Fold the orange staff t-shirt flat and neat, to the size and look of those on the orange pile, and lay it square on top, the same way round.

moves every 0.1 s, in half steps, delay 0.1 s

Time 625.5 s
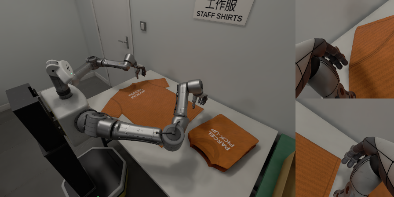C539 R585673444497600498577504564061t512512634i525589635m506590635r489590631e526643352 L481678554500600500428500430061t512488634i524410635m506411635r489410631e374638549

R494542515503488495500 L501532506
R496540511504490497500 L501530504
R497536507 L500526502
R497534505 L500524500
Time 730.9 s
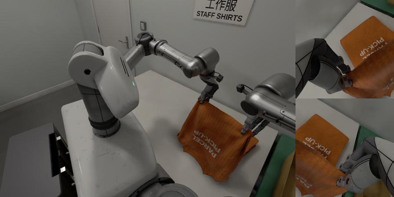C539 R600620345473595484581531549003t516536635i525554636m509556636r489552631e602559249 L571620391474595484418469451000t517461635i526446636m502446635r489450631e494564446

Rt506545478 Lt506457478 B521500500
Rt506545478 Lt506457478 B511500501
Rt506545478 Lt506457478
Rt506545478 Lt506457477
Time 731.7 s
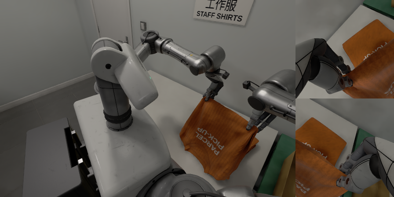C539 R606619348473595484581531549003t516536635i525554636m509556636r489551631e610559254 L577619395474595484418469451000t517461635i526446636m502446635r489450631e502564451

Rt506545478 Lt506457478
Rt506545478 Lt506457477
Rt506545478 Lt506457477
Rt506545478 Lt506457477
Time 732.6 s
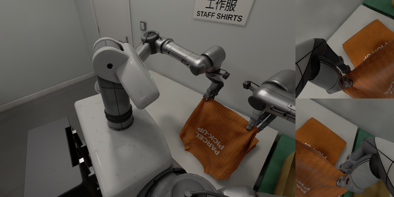C539 R606620348473595484581531549003t516536635i525554636m509556636r489551631e610559254 L577620395474595484418469451000t517461635i526446636m502446635r489450631e502564451

R505510503t506545478 L503510504t506457478
R507514505t506545478 L507514505t506457478
R507516505t506545478 L507516505t506457477
R507516505t506545478 L507516505t506457477
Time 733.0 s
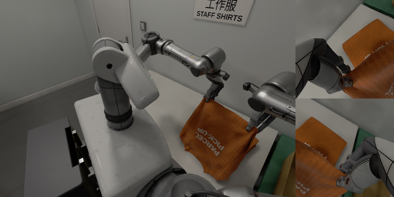C539 R607622349473595484581531549003t516536635i525554636m509556636r489551631e610561254 L579622396474595484418469451000t517461635i526446636m502446635r489450631e503566451

R507516505t506545478 L507518505t506457477
R507518507t506545478 L509518507t506457478
R509520507t506545478 L509520507498498500500t506457478
R511522506t506545478 L510520509t506457477
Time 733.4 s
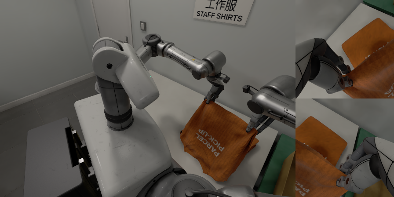C539 R609626351473595484581531549003t516536635i525554636m509556636r489551631e611563256 L581626397474595484418469451000t517461635i526446636m502446635r489450631e504569451

R511522506t506545478 L512522508t506457477
R512522508498500500500t506545478 L512524508500500500500t506457477
R512522508t506545478 L512524508t506457478
R514524510500498500500t506545478 L512524508t506457478
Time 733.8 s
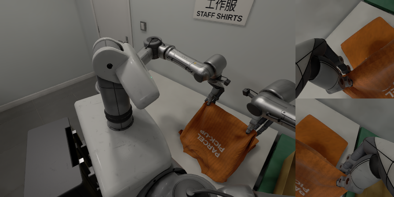C539 R612631352473595483581532549003t516536635i525554636m509556636r489551631e612566258 L584631399473595483419468451000t517461635i526446636m502446635r489450631e505572451

R514526510t506545478 L514524510500500500500t506457478
R514526510t506545478 L516526509t506457477
R516526509500500500500t506545478 L516526509t506457477
R516526509t506545478 L516528511500498500500t506457477
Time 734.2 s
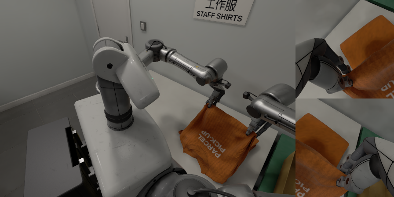C539 R616637354473595483581532550003t516536635i525554636m509556636r489551631e613570260 L587637401472595483419468451000t517461635i526446636m502446635r489450631e507576451

R518528511500500500500t506545478 L516528511t506457478
R518530511t506545478 L516530511t506457478
R518530511500500500500t506545478 L518528511500500500500t506457478
R518528511t506545478e503516520 L520530513t506457477
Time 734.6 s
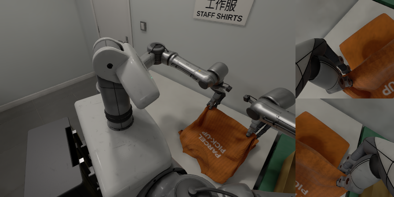C539 R620643357472594483581533549003t516536635i525554636m509556636r489551631e614574263 L591643404472594483419467451000t517461635i526446636m502446635r489450631e509580450

R518530513t506545478e503518520 L520530513t506457477
R520528513t506545478e503522520 L518530513500500500500t506457477
R520530513500500500500t506545478e503524520 L520528513t506457478
R523528514t506545478e502520526 L521530515t506457478
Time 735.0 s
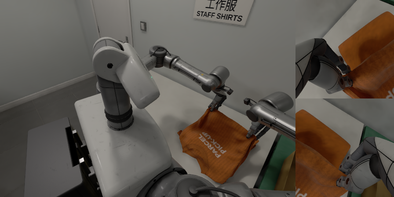C539 R624649360472594482581533549003t516536635i525554636m509556636r489551631e615578266 L596649406471594483420467451000t517461635i526446636m502446635r489450631e511584449

R523530514500500502500t506545478 L521530515500500500500t506457478
R521530515t506545478 L523530514t506457477
R522528512t506545478 L522526512t506457477
R523526514t506545478 L523526514t506457478
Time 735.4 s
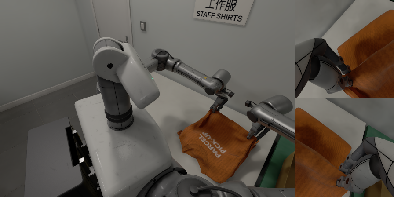C539 R629656363470594482580534549003t516536635i525554636m509556636r489551631e615582270 L601656409471594482420466451000t517461635i526446636m502446635r489450631e514588447

R523526514t506545478 L523526514500500500500t506457478e520514484
R523526514t506545478 L523528514t506457478
R523526514500500500500t506545478 L523526516t506457477
R523528514t506545478 L523528514t506457477
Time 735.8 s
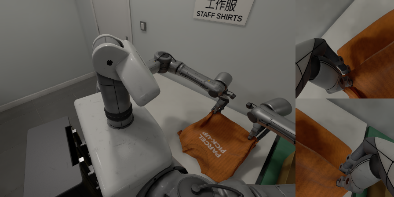C539 R634662366470594482580535549003t516536635i525554636m509556636r489551631e615585274 L606662413470594482420465451000t517461635i526446636m502446635r489450631e517591445

R523526516t506545478 L523524516500498500500t506457477
R525524514t506545478 L523524514t506457478
R525522514t506545478 L525522514t506457478
R523520514500500500500t506545478 L523522514t506457478
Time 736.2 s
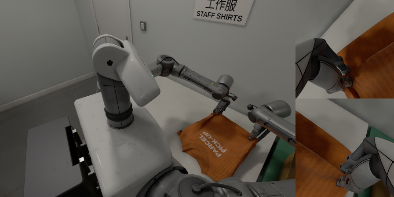C539 R640667369470594482580535549003t516536635i525554636m509556636r489551631e615589279 L611667416470594482420465451000t517461635i526446636m502446635r489450631e521595442

R523520516t506545478 L523520516500500500500t506457477
R523518514t506545478 L523518514t506457477
R523518514t506545478 L523516514t506457477
R522514512500500500500t506545478 L522514512t506457478
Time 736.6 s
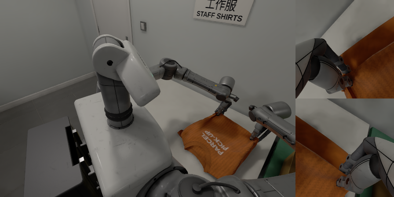C539 R645672372470593482580536549003t516536635i525554636m509556636r489551631e614593285 L617672419469593481420464451000t517461635i526446636m502446635r489450631e524598438

R520512513t506545478 L521512515500500500500t506457478
R520512513t506545478 L520512513t506457477
R520512513t506545478 L520512513t506457477
R518508513500498500500t506545478 L520510513t506457477
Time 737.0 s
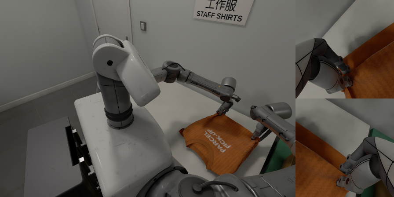C539 R650675375469593481580536548003t516536635i525554636m509556636r489551631e613596290 L621675422469593481421463451000t517461635i526446636m502446635r489450631e528601433

R518506513t506545478 L518508513t506458478
R518506513t506545478 L518506511500500500500t506458478
R518506511t506545478 L518506511t506457478
R516506511t506545478 L518504509t506457478
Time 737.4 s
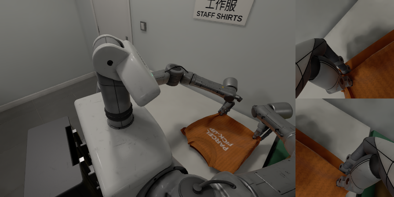C539 R654677378469593481579537549003t516536635i525554636m509556636r489551631e611599296 L626677425468593481421463452000t517461635i526446636m502446635r489450631e532603429

R516506509500500500500t506545478 L514504510t506457477
R514504508t506545478 L512504508t506458477
R511502506t506545478 L511504506500500500500t506458477
R505500505t506545478 L507500505t506458478
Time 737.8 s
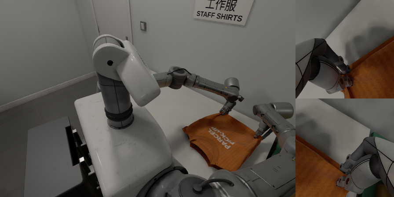C539 R658679380468593481579537549003t516536635i525554636m509556636r489551631e608601302 L629679427468593481421463452000t517461635i526446636m502446635r489451631e536604423

Rt506545478 Lt506458478
Rt506545478 Lt506458478
Rt506545478 Lt506458478
Rt506545478 L494498499t506458478
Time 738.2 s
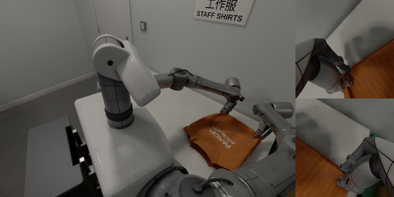C539 R659679381468593481579537549003t516536635i525554636m509556636r489551631e608601304 L631679428468593481421463452000t517461635i526446636m502446635r489451631e538605421

Rt506545478 Lt506458478
Rt506545478 Lt506458478
Rt506545478 Lt506458478
R497498496498500500500t506545478 Lt506458478
Rt506545478 Lt506458478
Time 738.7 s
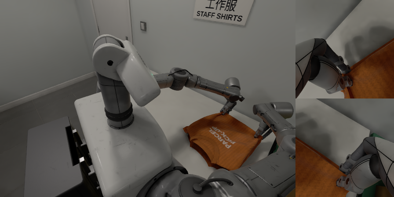C539 R659679381468593481579537549003t516536635i525554636m509556636r489551631e608601304 L630679428468593481421463452000t517461635i526446636m502446635r489451631e537605421

R496496499500500500500t506545478 Lt506458478
Rt506545478 Lt506458478
Rt506545478 Lt506458478
R498498498t506545478 Lt506458478
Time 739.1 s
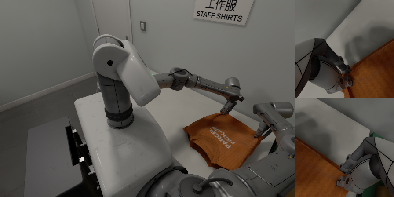C539 R659679381468593480579537548003t516536635i525554636m509556636r489551631e608601304 L630679428468593481421463452000t517461635i526446636m502446635r489451631e537605421

Rt506545478 Lt506458478
Rt506545478 Lt506458478
Rt506545478 Lt506458478
Rt506543480i494478489m497487494r500496498 Lt505460480i493523489m503512494r500497501
Rt503526489i497492495m497499497r499507500 Lt502477490i497508496m504502498r500489502
Rt499501497i500512500m498514500r499522502 Lt499502498i500488500m504486500r499478502
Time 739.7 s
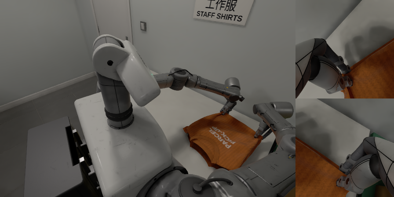C539 R659679381468593480579537548003t516536635i525554636m510556636r489552631e607602304 L630679428468593481421463452000t517461635i526445636m502446635r489451631e537605421

Rt498489499i501520500m498519500r500523500 L498496498t498515499i500480500m504477500r499472501
R498496498502500498500t497484500i500521499m498516499r500517500 L498496498500500498500t497519500i499479500m503480499r500481500
Rt497484501i499517499m499512500r500509499 L498496498502500498500t497517501i498483499m502487500r501490499
R498496498t499494500i499506499m499505499 L496498501502500498500t499506500i499494499m501496500
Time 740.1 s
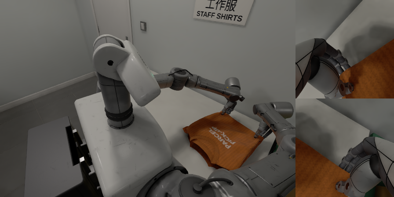C539 R659679381469593481579536549033t515526634i525575635m507575635r489575632e608601304 L631679428469593481421463452034t515474634i525425636m506424635r488424632e537605421

R498498500500500498500t500500501m500502500 Lt500500501
Rt500502500i500498500 Lt500498500i501502500
R498496498502500498500 L498496498502500498500
R498496498 L498496498i500501500
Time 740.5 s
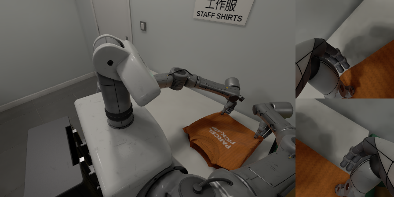C539 R659679381470593481580536549039t514523634i524578635m506578635r489578632e608601304 L631679428469593481420464451038t514477634i525422635m507422635r489422632e537605421

hold
R498498500500500498500 L498496498500500498500
R503496504501500496500 L502496502501500496500
R507494507503500495500 L507494507503500495500
